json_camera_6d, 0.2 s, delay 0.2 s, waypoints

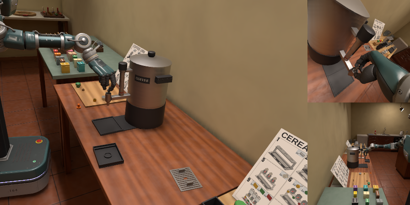R -214 -67 1075, -3 88 48, 91 23 -36, 14, tips 15 33 124, 25 64 126, 6 61 125, -10 40 62, -21 39 56. Base. Camera 656, 12 -89 -45
{"arm": {"position": [-0.214, -0.067, 1.075], "rotation": [0.423, -0.425, 0.800, 0.906, 0.226, -0.359], "gripper": 0.014, "thumb": [0.015, 0.033, 0.124], "index": [0.025, 0.064, 0.126], "middle": [0.006, 0.061, 0.125], "ring": [-0.010, 0.040, 0.062], "little": [-0.021, 0.039, 0.056]}, "base": [0.000, 0.000, 0.000]}

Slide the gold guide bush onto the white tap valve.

{"arm": {"position": [-0.213, -0.068, 1.074], "rotation": [0.423, -0.425, 0.800, 0.906, 0.225, -0.359], "gripper": 0.035, "thumb": [0.015, 0.022, 0.125], "index": [0.024, 0.072, 0.125], "middle": [0.006, 0.072, 0.125], "ring": [-0.010, 0.040, 0.066], "little": [-0.021, 0.039, 0.060]}, "base": [0.000, 0.000, 0.000]}
